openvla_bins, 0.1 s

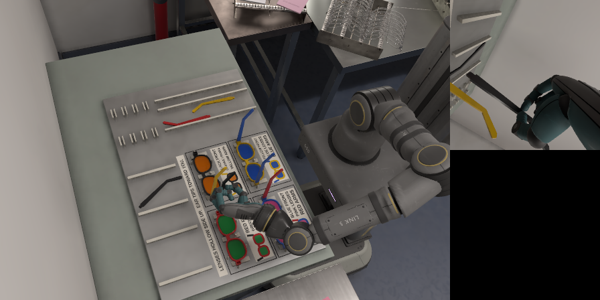R -6 81 1025, -36 -73 58, -92 18 -34, 0, tips 15 31 90, 16 47 92, 6 37 54. Base. Camera 1088, 9 -52 -85

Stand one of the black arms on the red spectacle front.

128 131 133 129 126 126 1 128 128 128 128 128 128 128 128 128 128 128 128
